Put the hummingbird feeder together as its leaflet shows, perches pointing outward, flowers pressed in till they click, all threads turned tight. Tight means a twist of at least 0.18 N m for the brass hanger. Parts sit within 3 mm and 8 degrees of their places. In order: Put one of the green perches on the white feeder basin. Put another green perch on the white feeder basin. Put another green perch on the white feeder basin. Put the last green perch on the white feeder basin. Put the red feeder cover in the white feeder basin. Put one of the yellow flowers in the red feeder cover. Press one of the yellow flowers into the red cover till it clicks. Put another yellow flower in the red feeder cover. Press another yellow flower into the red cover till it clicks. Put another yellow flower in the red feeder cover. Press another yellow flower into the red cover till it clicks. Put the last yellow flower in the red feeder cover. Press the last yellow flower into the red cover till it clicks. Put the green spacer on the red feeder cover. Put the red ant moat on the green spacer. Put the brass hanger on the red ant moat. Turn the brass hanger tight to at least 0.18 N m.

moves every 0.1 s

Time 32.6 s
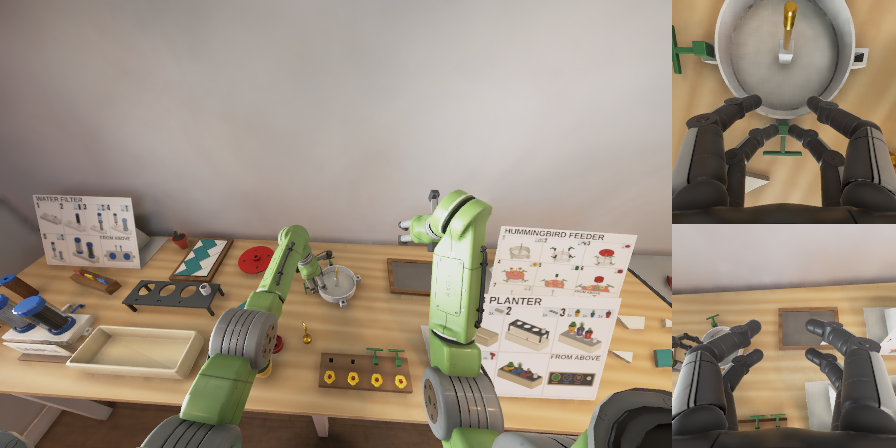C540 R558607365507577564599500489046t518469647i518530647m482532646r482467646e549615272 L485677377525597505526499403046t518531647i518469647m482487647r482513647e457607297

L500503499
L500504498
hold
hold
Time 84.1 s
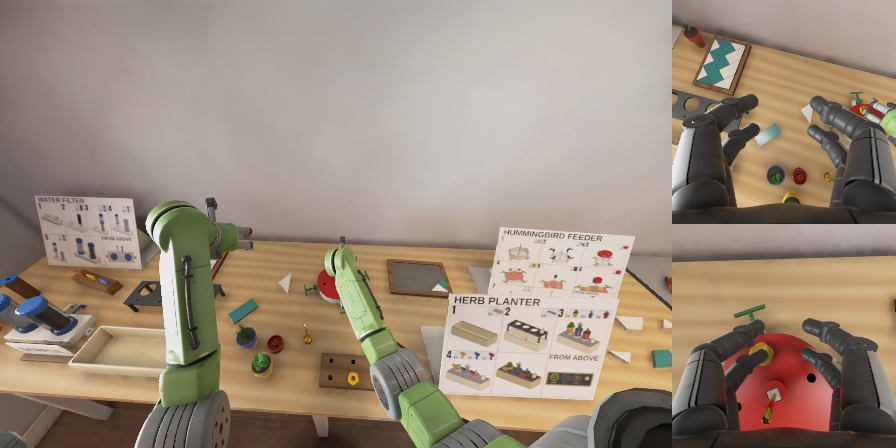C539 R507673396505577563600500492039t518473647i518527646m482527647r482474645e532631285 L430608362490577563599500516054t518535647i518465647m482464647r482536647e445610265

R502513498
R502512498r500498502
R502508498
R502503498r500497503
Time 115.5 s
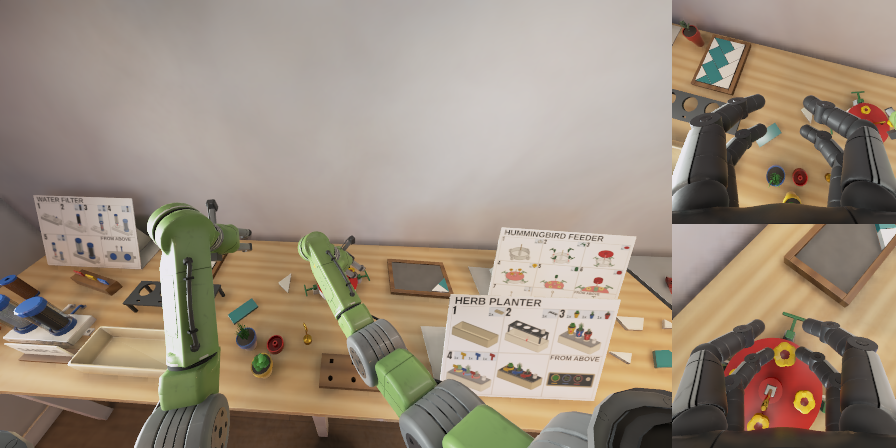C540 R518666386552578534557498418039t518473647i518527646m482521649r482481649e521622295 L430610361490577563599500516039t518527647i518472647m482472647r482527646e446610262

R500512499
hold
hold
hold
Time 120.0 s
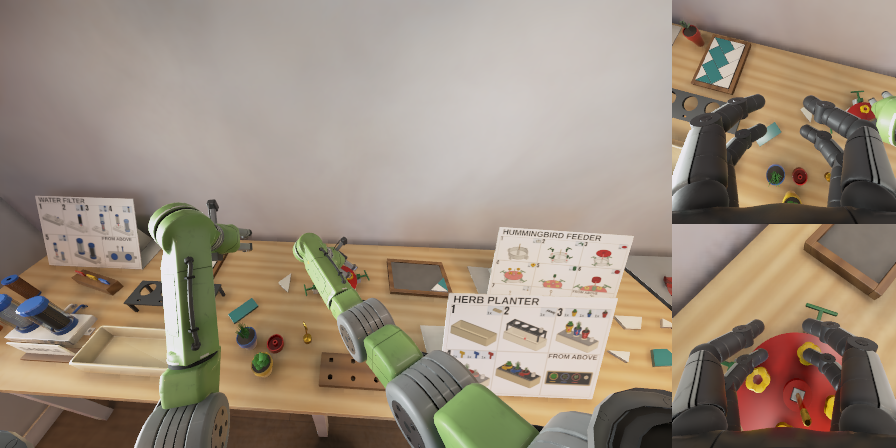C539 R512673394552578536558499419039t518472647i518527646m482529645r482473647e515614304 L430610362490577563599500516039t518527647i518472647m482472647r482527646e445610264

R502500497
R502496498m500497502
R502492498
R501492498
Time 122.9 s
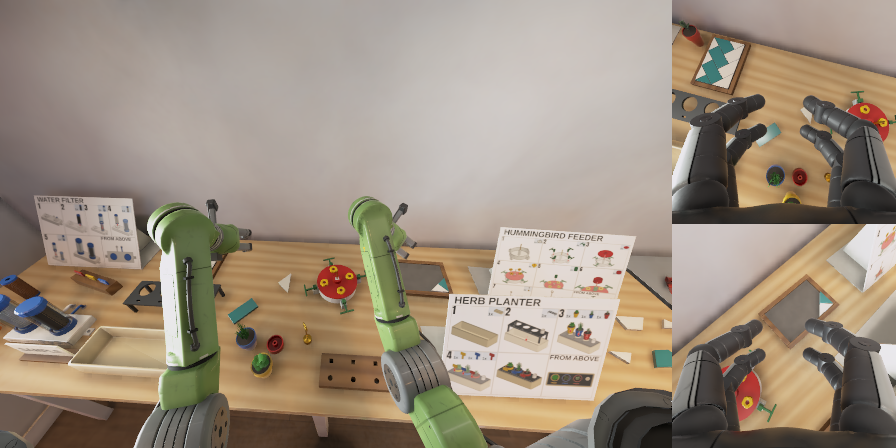C540 R549619370546577544569501427044t518470647i518530646m482530647r482470647e536618284 L430610362490577563599500516039t518527647i518472647m482472647r482527646e445610263

R528467484e511491500
R521475488500499499500e508491501
R514484492500499500500e506492499 Le500500500
R507492495
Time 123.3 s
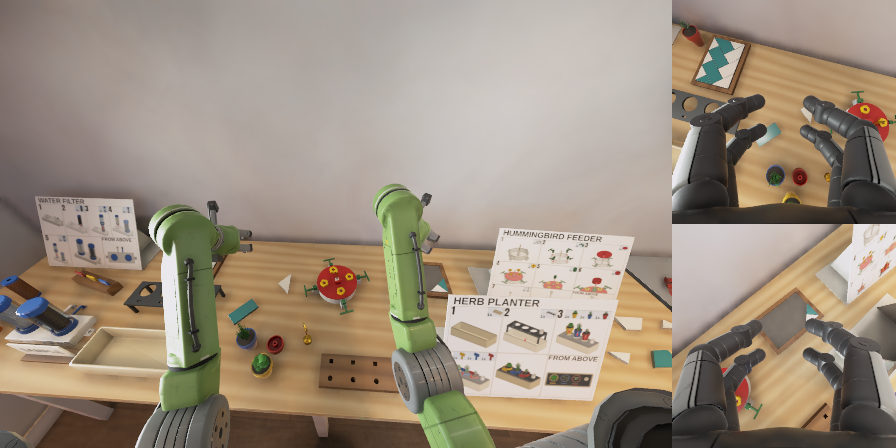C539 R558610365545576546571501429044t518470647i518530647m482530647r482470647e540616283 L430611362490577563599500516039t518527647i518472647m482472647r482527646e445611263

hold
hold
hold
hold
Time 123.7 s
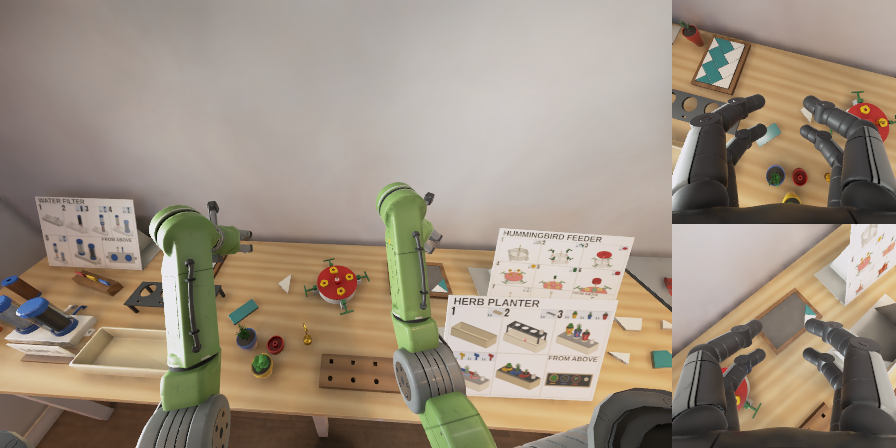C540 R559609365545577546571500429044t518470647i518530647m482530647r482470647e540616283 L430611362490577563599500516039t518527647i518472647m482472647r482527646e445611263

hold
hold
R500499498
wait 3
B499498500
B496492500
B492484500
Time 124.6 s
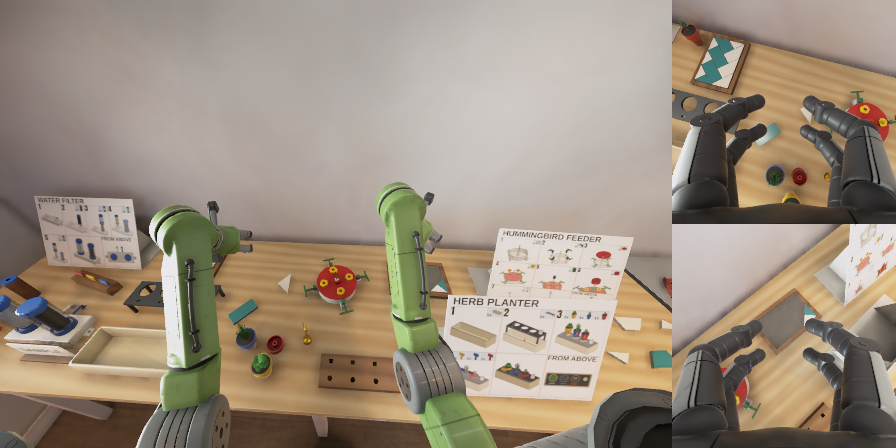C540 R559609365546576545571500429044t518470647i518530646m482530647r482470647e541616282 L430611361490577563599499516039t518527647i518472647m482472647r482527646e446611262

R504500497500500500500 B487476501
B483468501
B480461500
B476454500
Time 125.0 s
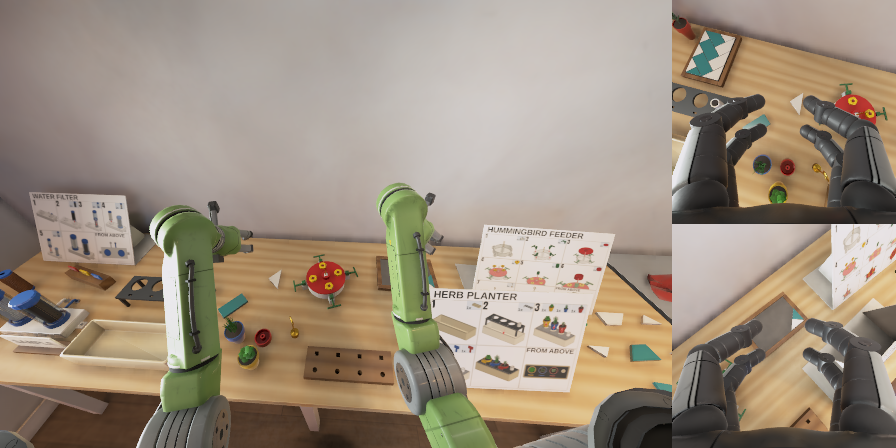C540 R560609364546576545571500429044t518470647i518530647m482530647r482470647e542616282 L431611361490577563599499516039t518527647i518472647m482472647r482527646e447611262

B473449501
B471444501
B470442501
R500499499 B469439501
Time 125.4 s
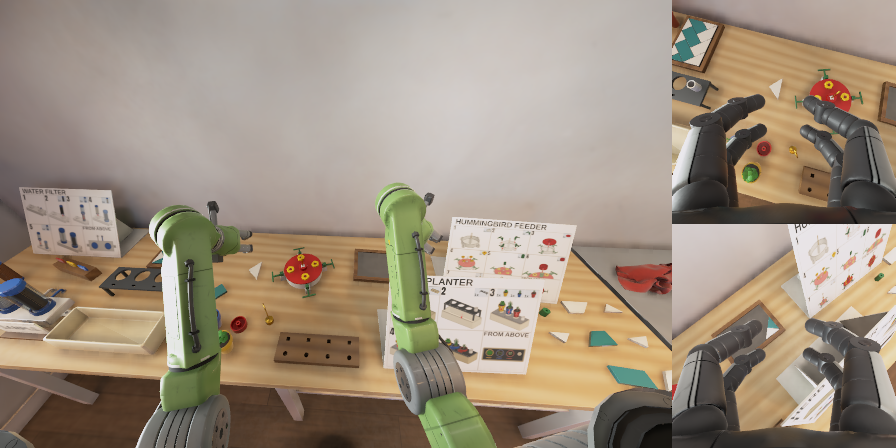C540 R559609364546576545571500429044t518470647i518530646m482530647r482470647e541616282 L430611361490577563599500516039t518527647i518472647m482472647r482527646e446611262

B468439501
B468439501
B469440501
B470443501
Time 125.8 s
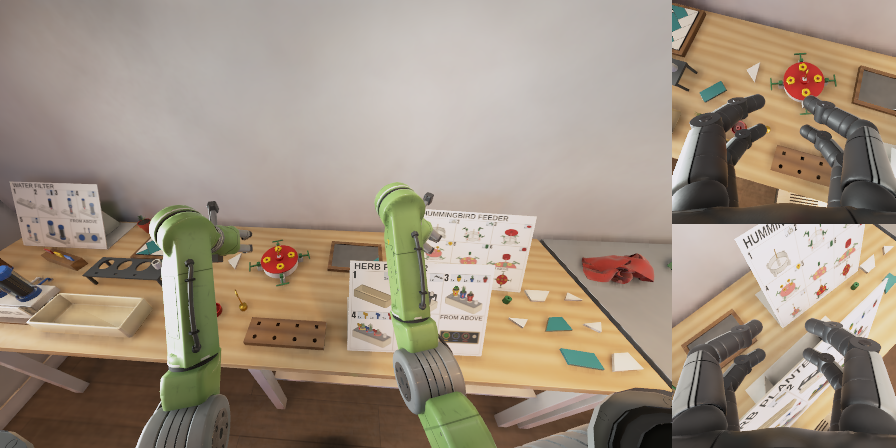C539 R559609365546576545571500429044t518470647i518530647m482530647r482470647e539616283 L430611362490577563599500516039t518527647i518472647m482472647r482527646e445611263

B472446501
B475451501
B478457501
B481464500
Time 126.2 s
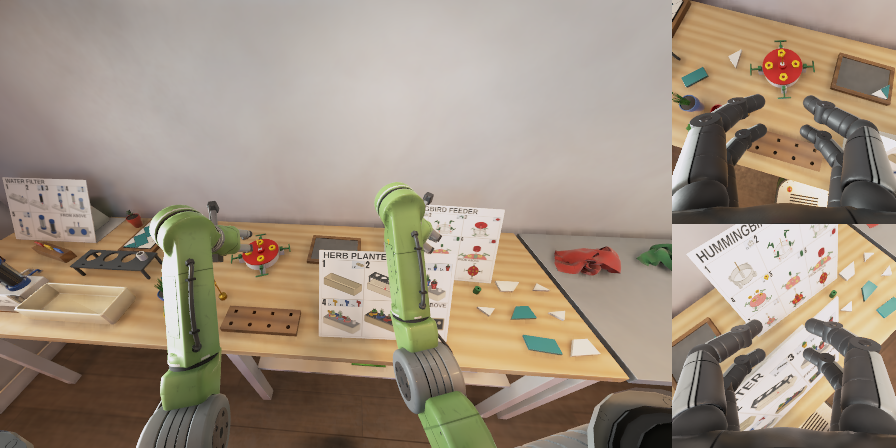C539 R558609365545577545571500429044t518470647i518530647m482530647r482470647e539616283 L430611362490577563599500516039t518527647i518472647m482472647r482527646e444611263

B485471500
B489479500
B493487500
hold
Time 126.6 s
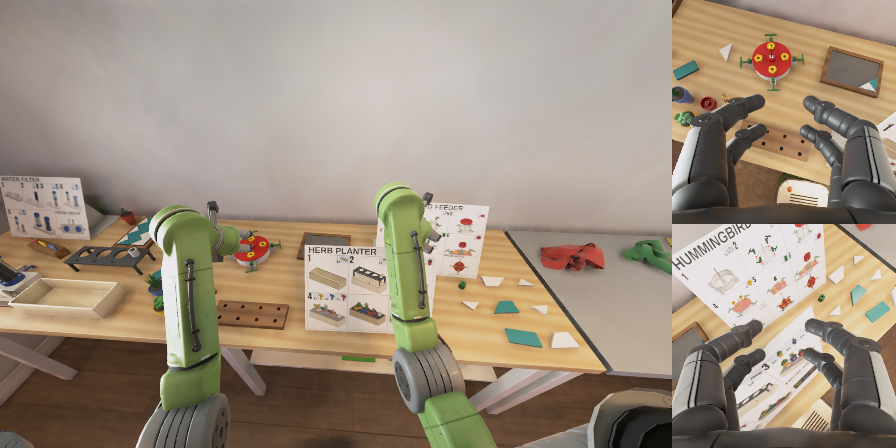C539 R558609365545577546571500429044t518470647i518530646m482530647r482470647e538616283 L429610362490577563599500516039t518527647i518472647m482472647r482527646e443611264

hold
R498499500 B500500500
R507499501
R518499501
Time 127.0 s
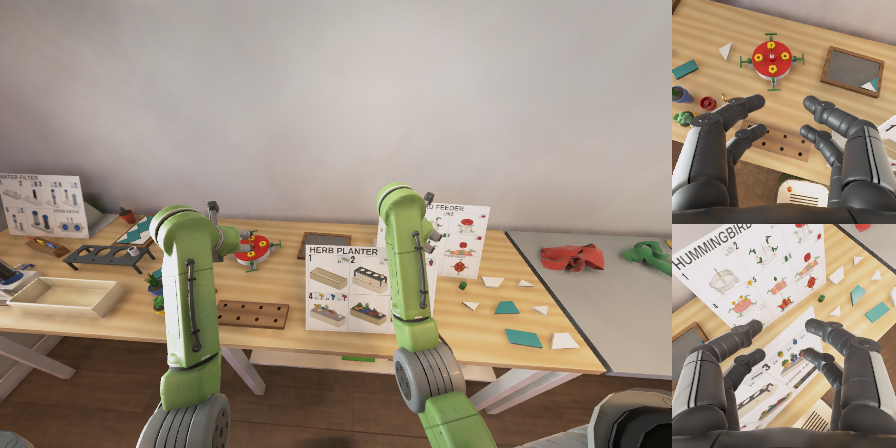C540 R560609365546576545571500429044t518470647i518530646m482530647r482470647e542616282 L430611362490577563599499516039t518527647i518472647m482472647r482527646e446611262

R532499503
R542499507
R548500510
R550500511
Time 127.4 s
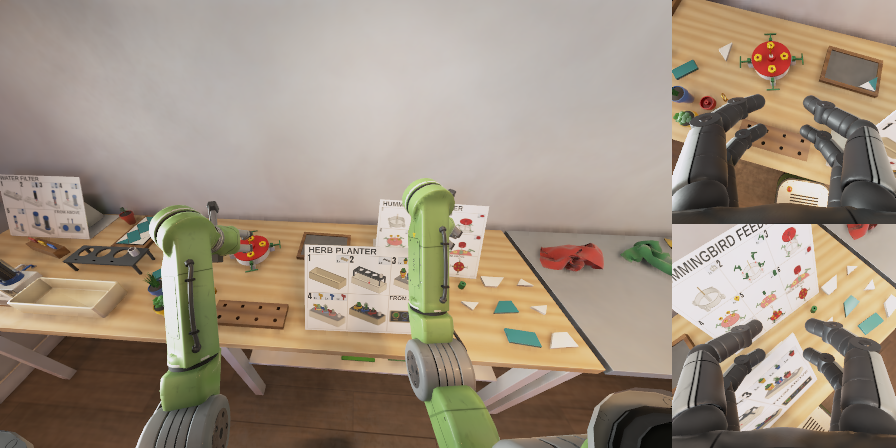C539 R576609369545577545571500429044t518470647i518530647m482530647r482470647e547616286 L430611362490577563599500516039t518527647i518472647m482472647r482527646e445611263

R550499511
R550500510
R550504509
R549511509
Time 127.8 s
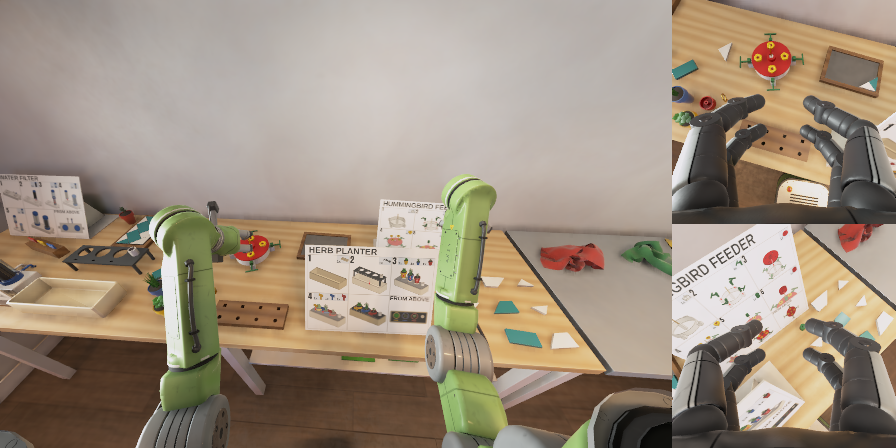C540 R598610373545577545571500429044t518470647i518530647m482530647r482470647e558615290 L430611361490577563599500516039t518527647i518472647m482472647r482527646e445611262

R544522508
R537533507
R528541506
R521546504
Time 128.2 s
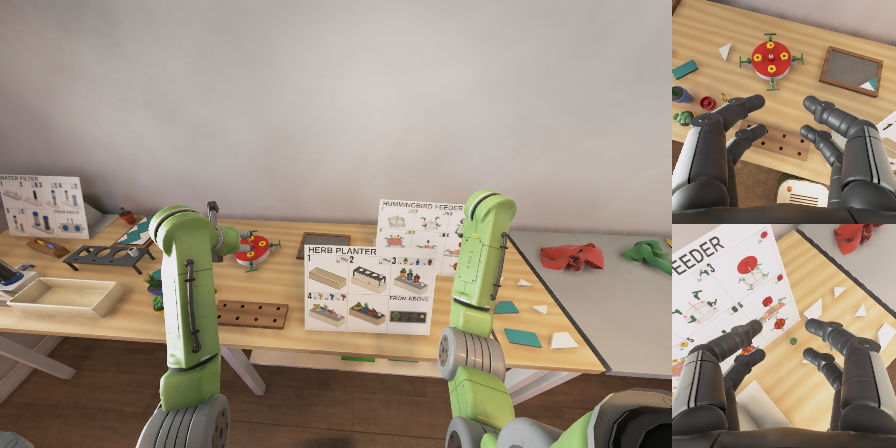C540 R614623376545577545571500429044t518470647i518530647m482530647r482470647e564621289 L430611361490577563599500516039t518527647i518472647m482472647r482527646e445611263

R517549503
R516549502
R516550502
R516550502
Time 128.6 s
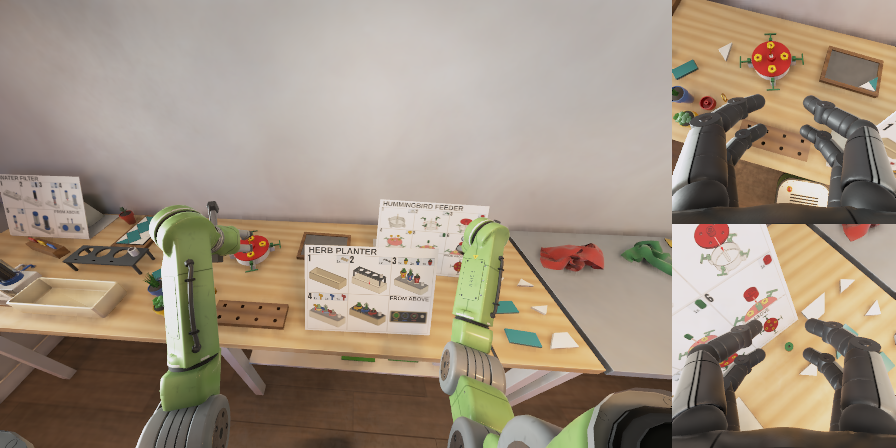C540 R623645378546577545570500429044t518470647i518530647m482530647r482470647e566628285 L430611361490577563599500516039t518527647i518472647m482472647r482527646e445611263

R515550503
R515549503
R513545502
R510538502
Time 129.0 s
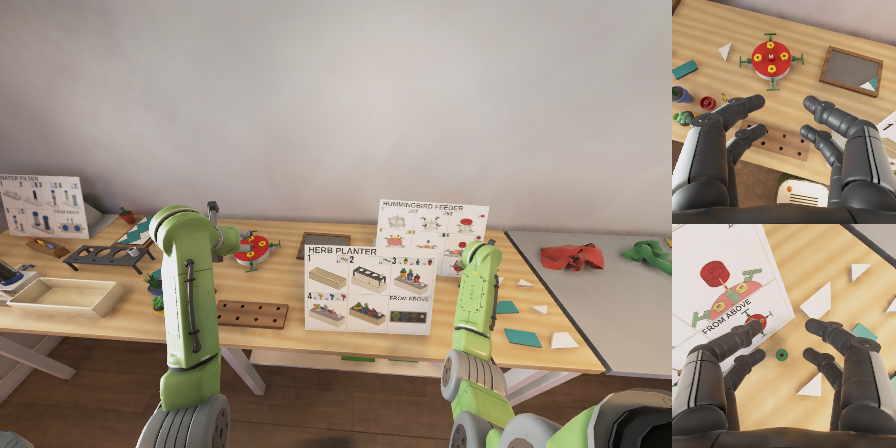C540 R629666379545577545570500429044t518470647i518530646m482530647r482470647e567633283 L430611361490577563599500516039t518527647i518472647m482472647r482527646e445611263

R507528500
R503519499
R500510499
hold
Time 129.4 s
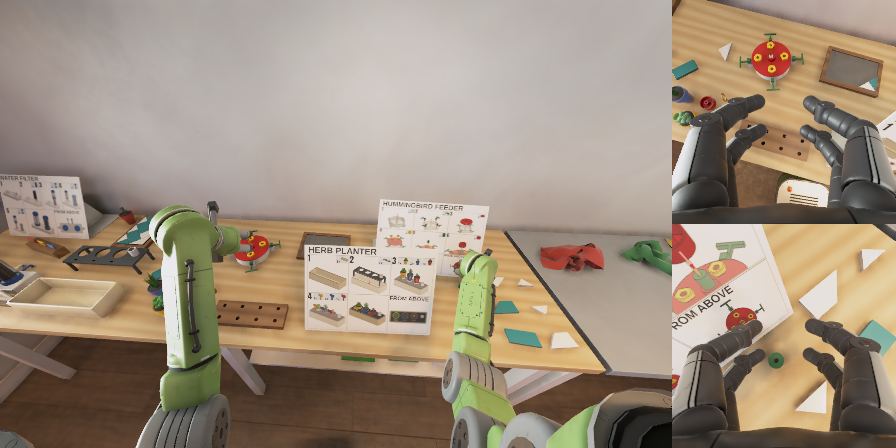C540 R632675380546577545570500429044t518470647i518530646m482530647r482470647e568634283 L430611361490577563599500516039t518527647i518472647m482472647r482527646e445611263

hold
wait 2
R499499499
R498499499
hold
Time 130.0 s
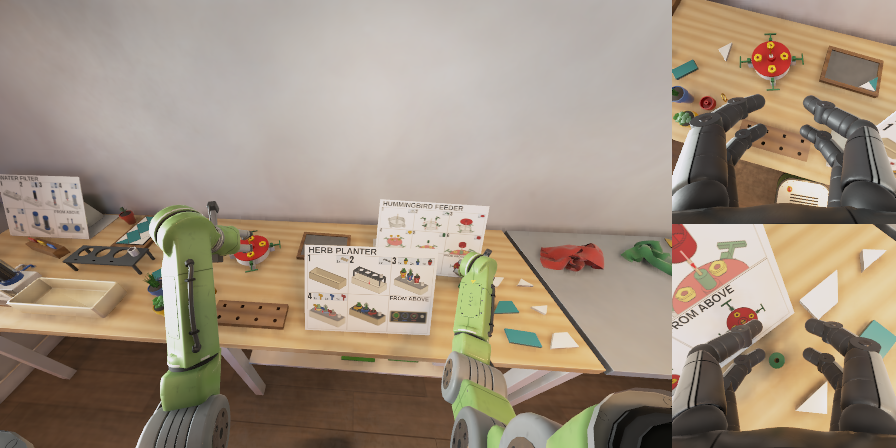C540 R631675380546577545571500429044t518470647i518530646m482530647r482470647e568634283 L430611361490577563599500516039t518527647i518472647m482472647r482527646e445611263

hold
hold
R496504500
R493510501
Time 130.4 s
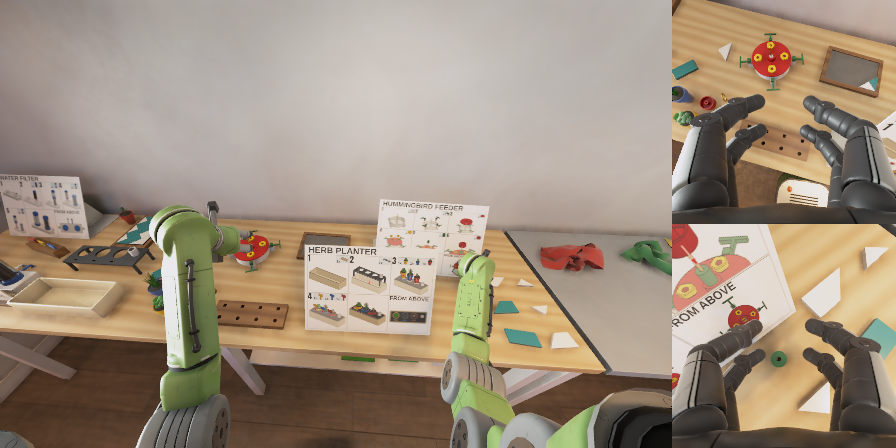C540 R630677380546577545571500429044t518470647i518530647m482530647r482470647e567634283 L430611361490577563599500516039t518527647i518472647m482472647r482527646e445611263

R493515502
R494517501
R496516500
R499511499
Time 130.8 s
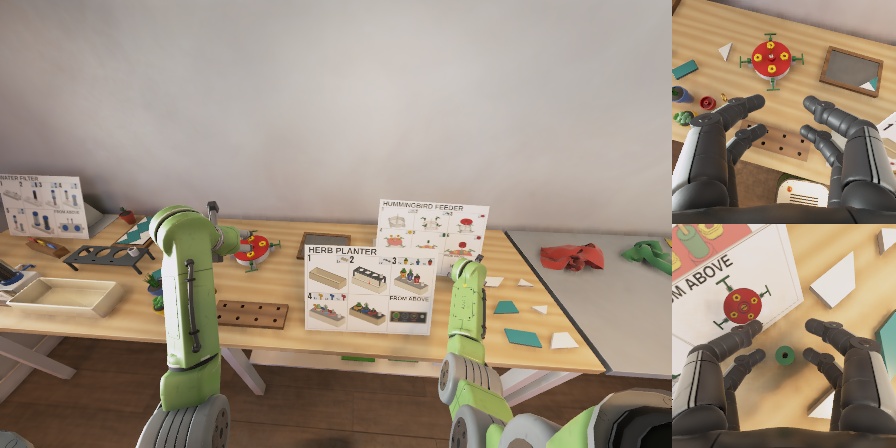C540 R628684381546577545570500429044t518470647i518530646m482530647r482470647e566635283 L430611361490577563599500516039t518527647i518472647m482472647r482527646e445611263

R500506499
hold
hold
R499499498500501500500
hold
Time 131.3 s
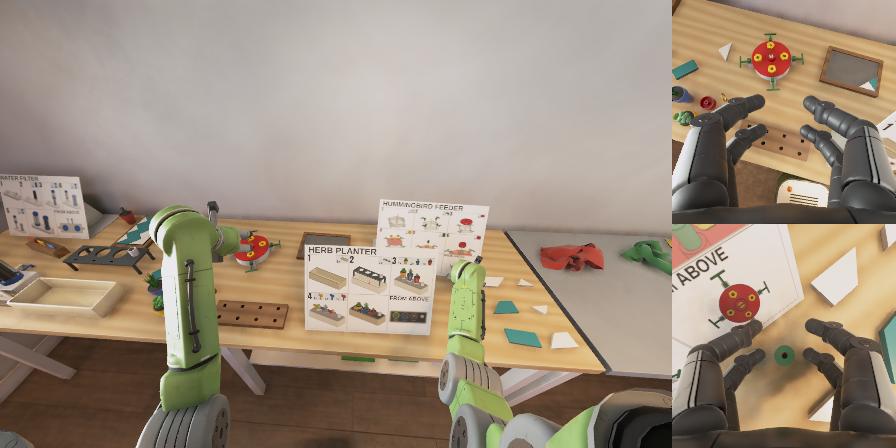C540 R629685381546577545570500429044t518470647i518530646m482530647r482470647e566635283 L430611361490577563599500516039t518527647i518472647m482472647r482527646e445611263

hold
Rm500492500r500509500
Rm500493502r500507502
Rm500493502r500507502
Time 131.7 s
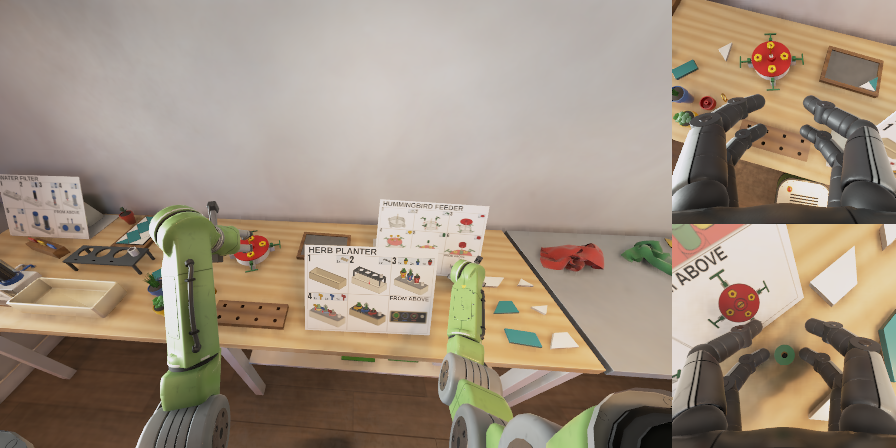C540 R629685381546577545570500428044t518470647i518530646m482524648r482476648e566635283 L430611361490577563599500516039t518527647i518472647m482472647r482527646e445611263

Rm500492501r500509501
Rm500490499r500511499
Rm500489498r500512498
Rm500491498
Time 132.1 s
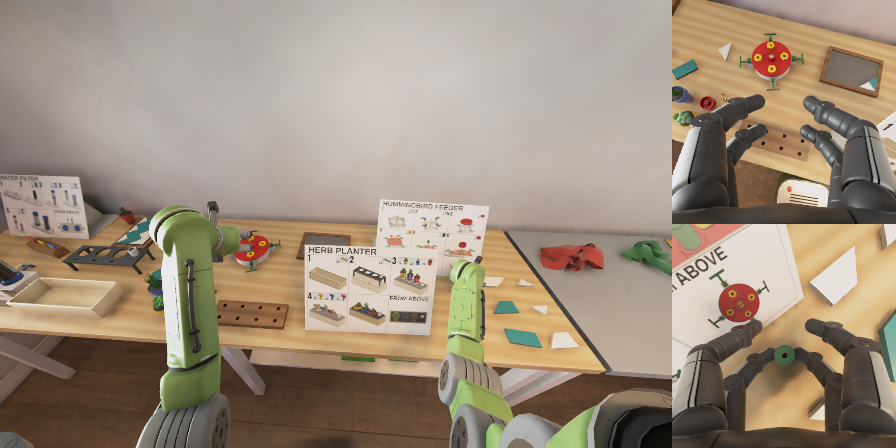C540 R629685381546577545570500428044t518470647i518530647m482517648r482483648e566635283 L430611361490577563599500516039t518527647i518472647m482472647r482527646e445611263

Rm500488497r500513496
hold
hold
R498491499
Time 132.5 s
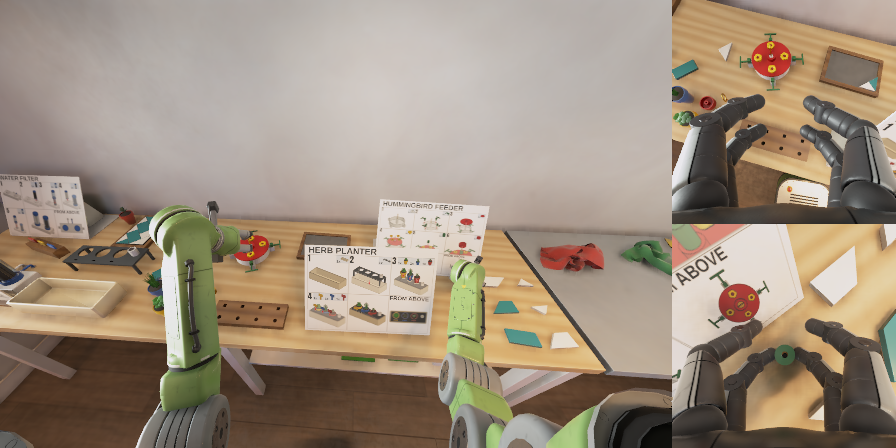C540 R628685381546577545570500428044t518470647i518530646m482517649r482484648e566635283 L430611361490577563599500516039t518527647i518472647m482472647r482527646e445611263

R497483498
R495476498
R492471497
R489462496
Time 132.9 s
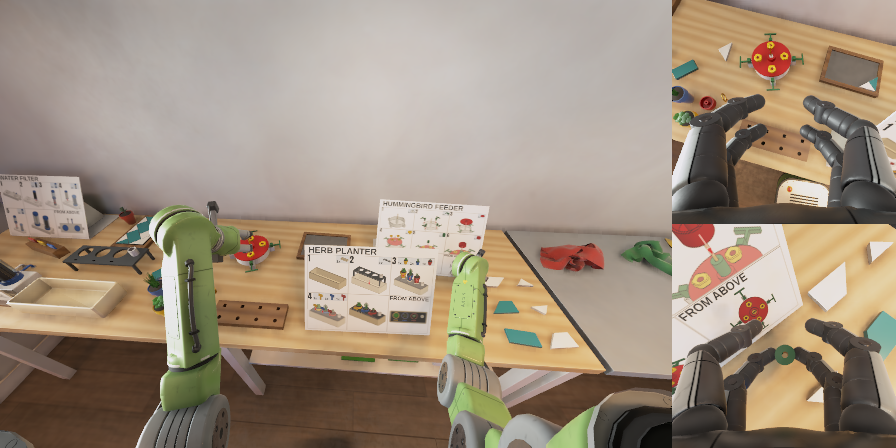C540 R626674380546576545570500429044t518470647i518530646m482517649r482484648e565635282 L430611361490577563599500516039t518527647i518472647m482472647r482527646e445611263

R488455496
R487451496
R486449496
R486448496
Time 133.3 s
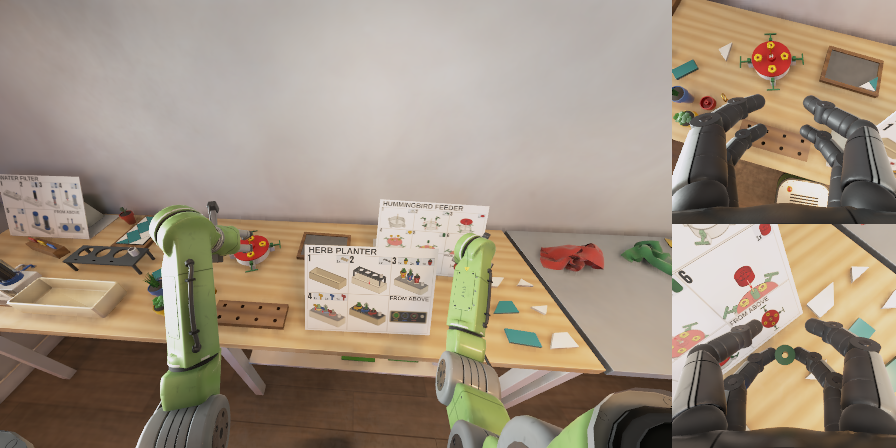C540 R620653379546576545570500429044t518470647i518530647m482517649r482484648e564632283 L430611362490577563599500516039t518527647i518472647m482472647r482527646e445611263

R486449495
R485449495
R485448495
R486448495
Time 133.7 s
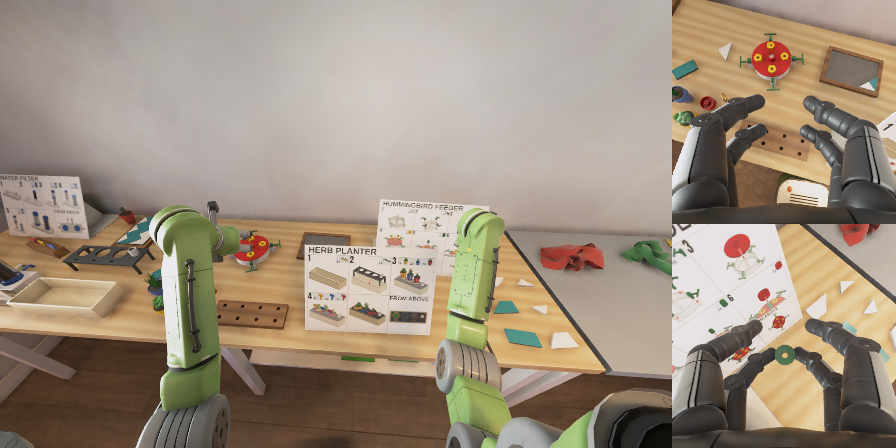C540 R614631377546576545570500429044t518470647i518530646m482517649r482484648e563626286 L430611361490577563599500516039t518527647i518472647m482472647r482527646e445611263

R484449495500499500500
R478453494500497500500
R472458492499494500500
R463467489499489500500
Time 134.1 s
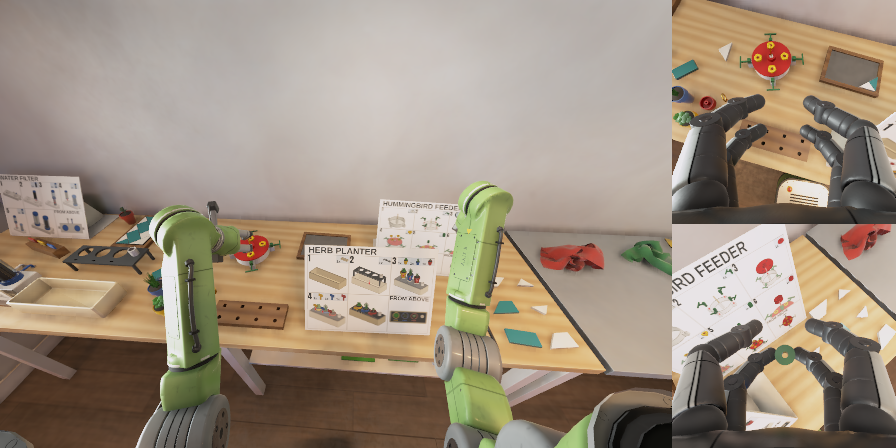C540 R603612375543576549575500434044t518470647i518530646m482517649r482484648e561617290 L430611361490577563599500516039t518527647i518472647m482472647r482527646e445611263

R456478487499486500500
R452488486499484500500
R450495486499482500500e487506486
R450499486499481500500e487508485
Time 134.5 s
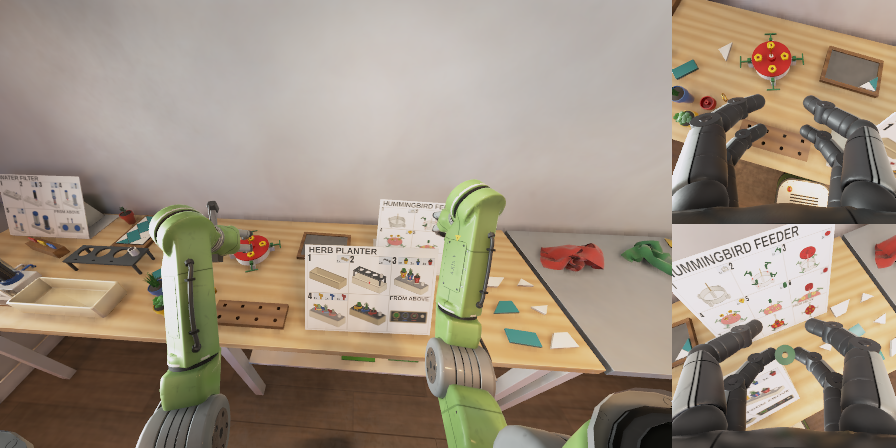C539 R582607370530576557589499454044t518470647i518530647m482517649r482484648e555617285 L430610362490577563599500516039t518527647i518472647m482472647r482527646e445611263

R451500486499481501500e488507485
R454500487499482501500e490504486
R458500488499484500500e491504488
R468500491500487500500e493503492
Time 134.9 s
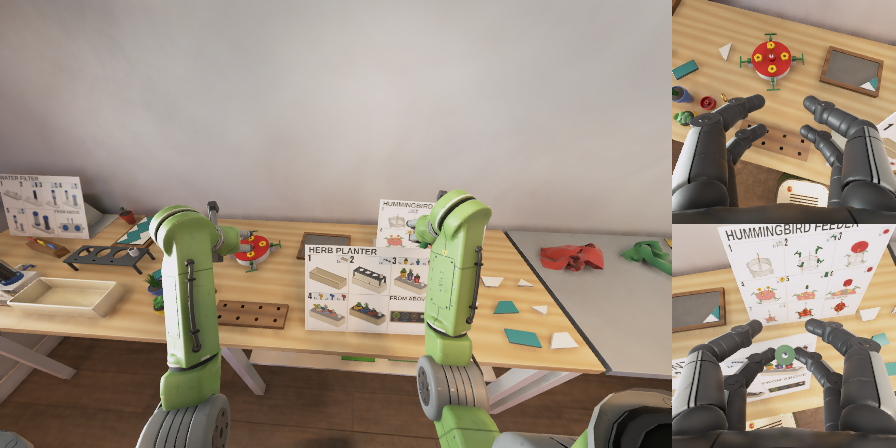C539 R563608365515576563597499478044t518470647i518530647m482517649r482484648e550620279 L430611362490577563599500516039t518527647i518472647m482472647r482527646e445611263

R480500494500492501500e496501496
R490500497499496501500e499500499
R497500498e500500501
hold
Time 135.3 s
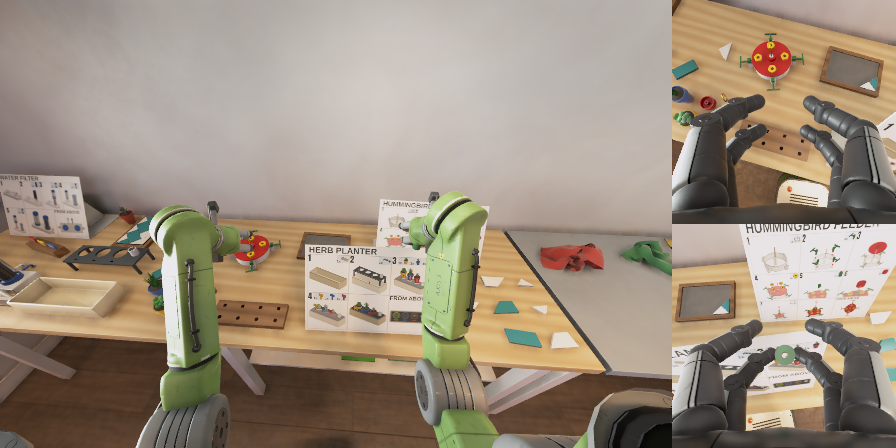C539 R559608364511577563599499483044t518470647i518530647m482517649r482484648e549620278 L430611362490577563599500516039t518527647i518472647m482472647r482527646e445611263

hold
hold
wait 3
R501500499
hold
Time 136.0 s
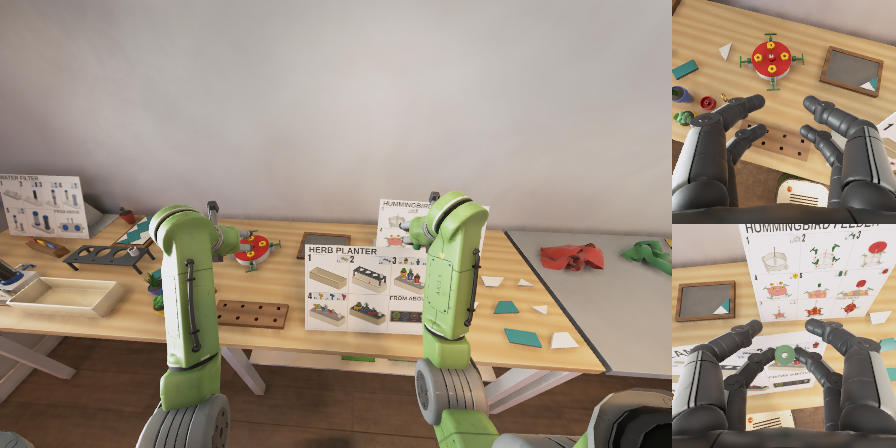C539 R559608364511577563599499483044t518470647i518530646m482517649r482484648e549620278 L430611362490577563599500516039t518527647i518472647m482472647r482527646e445611263

hold
R500499498
B502502502
B507508508
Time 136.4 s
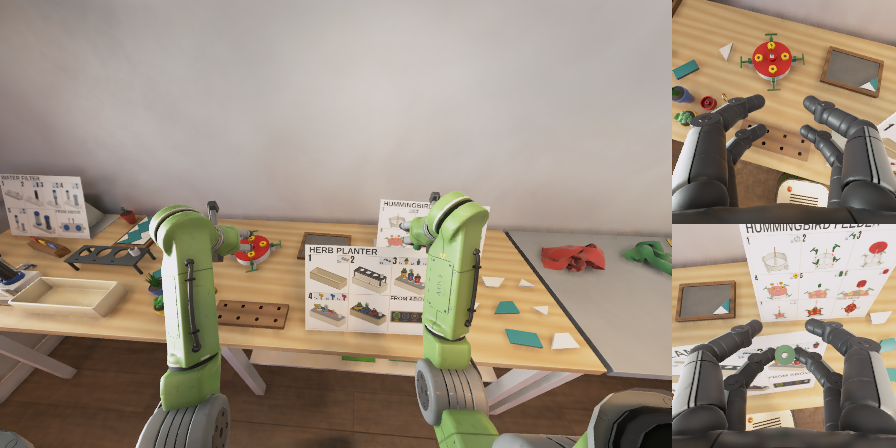C539 R559608364511577563599500483044t518470647i518530646m482517649r482484648e549620278 L430610362490577563599500516039t518527647i518472647m482472647r482527646e445611263

B514516516
B522525525
R493500503500500499500 B528532533
B534539539
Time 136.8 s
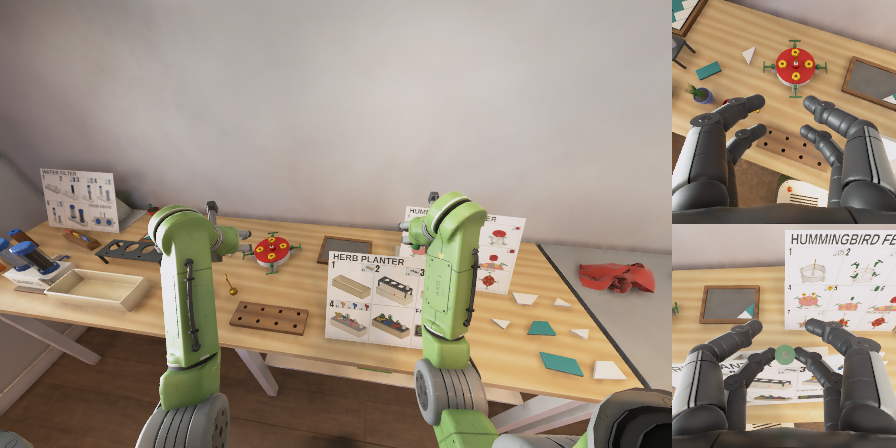C539 R558608365511577563599500483044t518470647i518530646m482517649r482484648e550620276 L429610362490577563599500516039t518527647i518472647m482472647r482527646e446611263

B538545544
R498499500 B540548548
B541550550
B542551551
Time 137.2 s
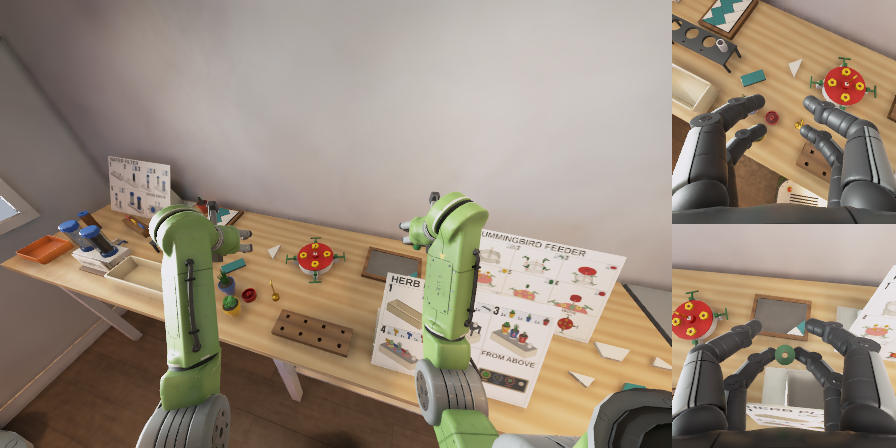C540 R559608364511577563599499483044t518470647i518530647m482517649r482484648e553620273 L430611361490577563599500516039t518527647i518472647m482472647r482527646e448611261

B542550550
B539546547
B536542542
B531536537
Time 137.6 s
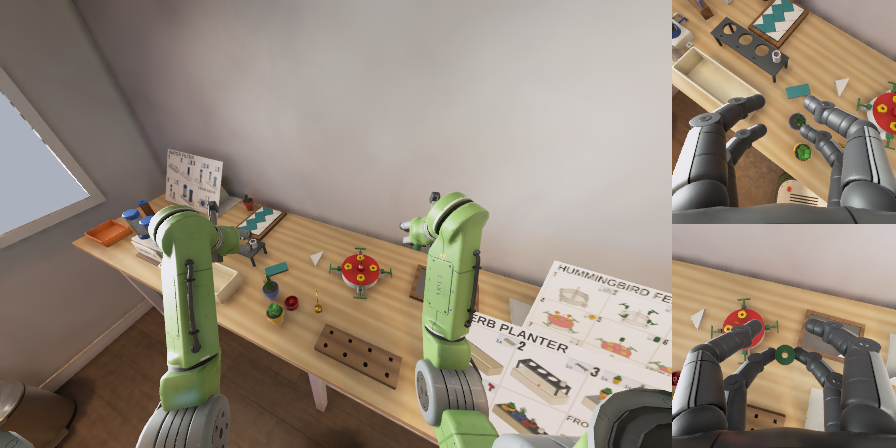C540 R559608364512577563598499483044t518470647i518530646m482517649r482484648e553620274 L430611361490577563599499516039t518527647i518472647m482472647r482527646e449611260

B525529530
B519522522
B512514513
B504505505
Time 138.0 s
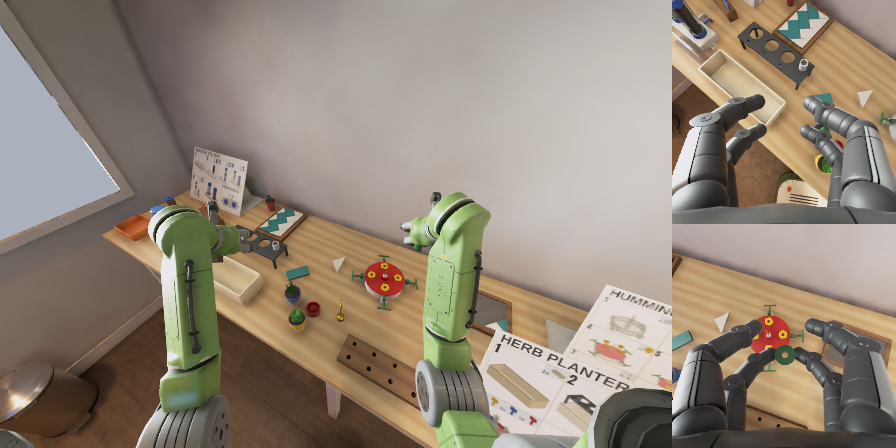C540 R560608363512577563598499483044t518470647i518530646m482517649r482484648e552620276 L431611361490577563599499516039t518527647i518472647m482472647r482527646e447611261

hold
hold
hold
hold
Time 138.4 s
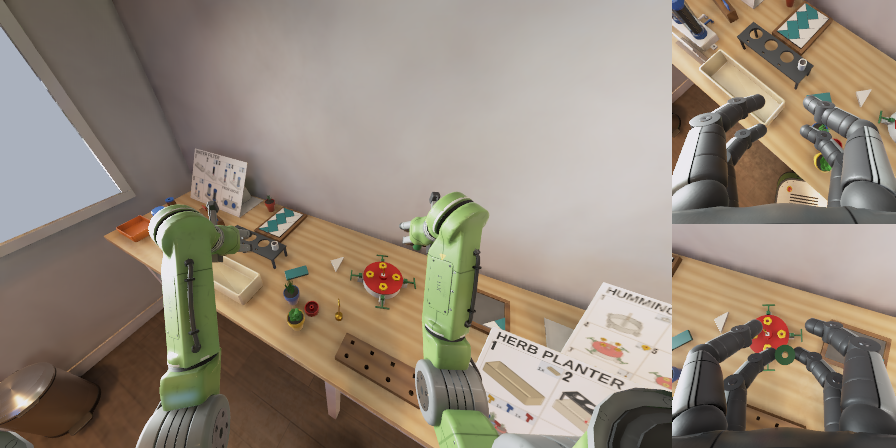C539 R559608365511577563599500483044t518470647i518530646m482517649r482484648e548620278 L430610362490577563599500516039t518527647i518472647m482472647r482527646e444611264

hold
hold
hold
hold
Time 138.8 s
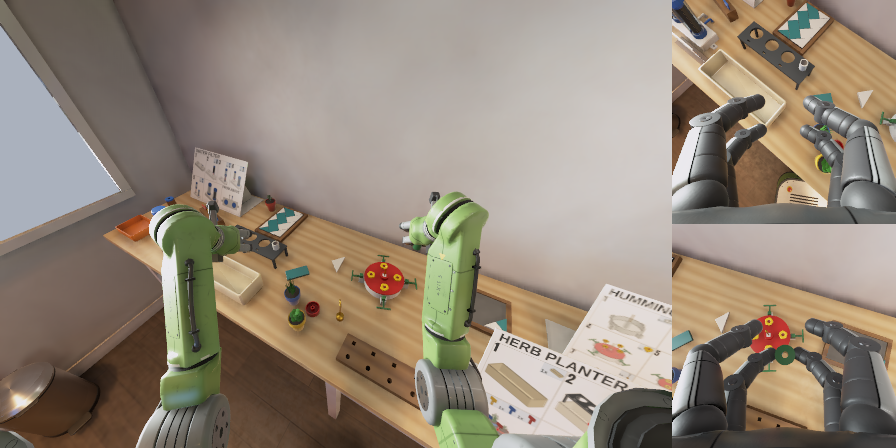C540 R559608364512577563599499483044t518470647i518530647m482517649r482484648e550620277 L430611361490577563599500516039t518527647i518472647m482472647r482527646e446611263

hold
R499506501
R496516506
R493527511
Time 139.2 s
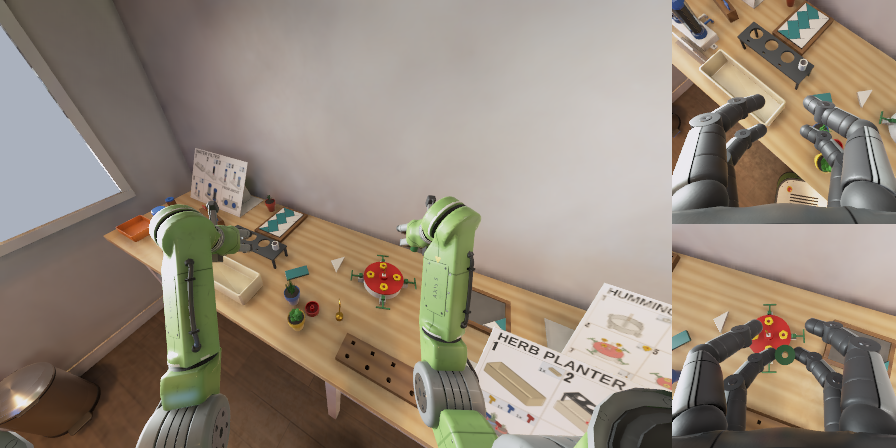C539 R558613367512577563598499483044t518470647i518530646m482517649r482484648e549622278 L430610362490577563599500516039t518527647i518472647m482472647r482527646e445611263

R491536515
R489542517
R489546518
R489547518
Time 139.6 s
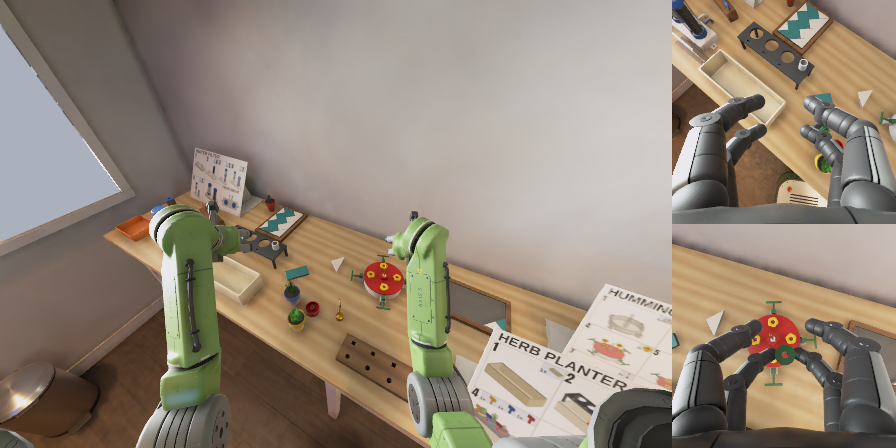C540 R554632374512577563598499483044t518470647i518530646m482517649r482484648e547631275 L430611362490577563599500516039t518527647i518472647m482472647r482527646e445611263

R489546518
R489544517
R490540515
R492530511
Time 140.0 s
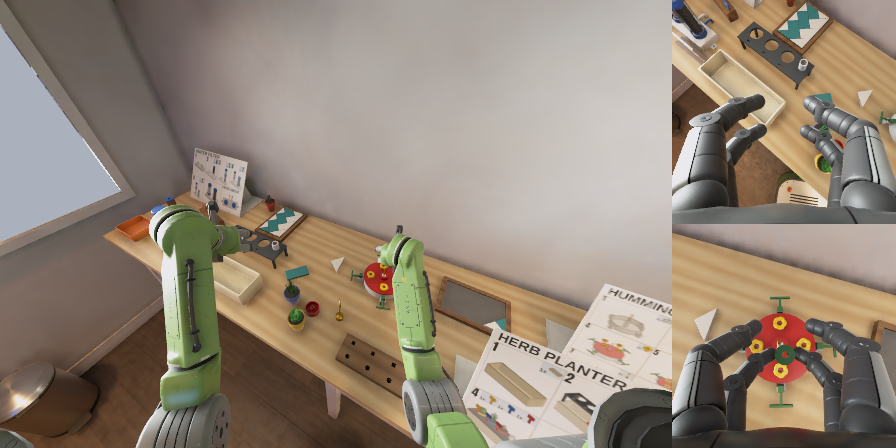C540 R550650382512577562598499483044t518470647i518530646m482517649r482484648e546636274 L430611362490577563599500516039t518527647i518472647m482472647r482527646e445611263

R495519507
R498508502
hold
R500500498
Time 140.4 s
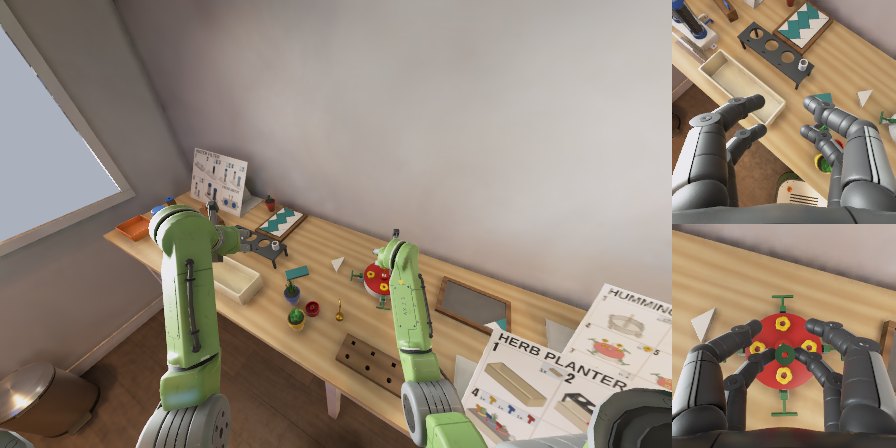C540 R549653383512577563598499483044t518470647i518530647m482517649r482484648e545637274 L430611361490577563599500516039t518527647i518472647m482472647r482527646e445611263

hold
R500500500500501500500
R500501506
R500503511500501499500
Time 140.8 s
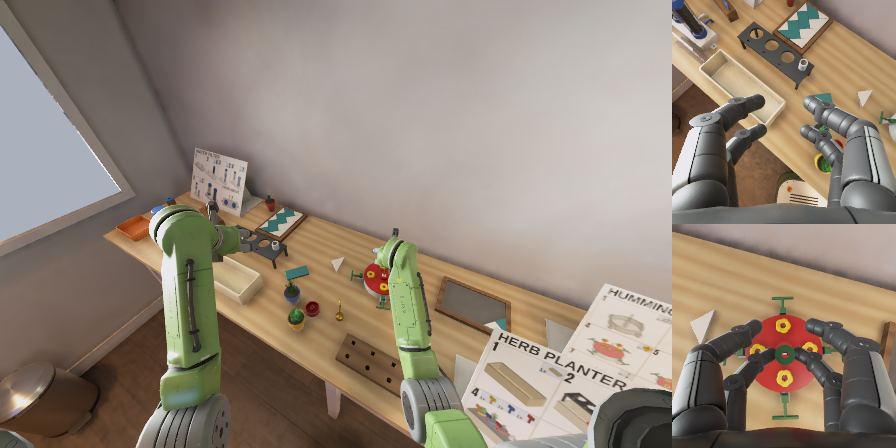C539 R549654386513577563598499482044t518470647i518530646m482517649r482484648e545637275 L430611362490577563599500516039t518527647i518472647m482472647r482527646e445611263

R500505509
R500505505
R500505502500500500500
R501504500
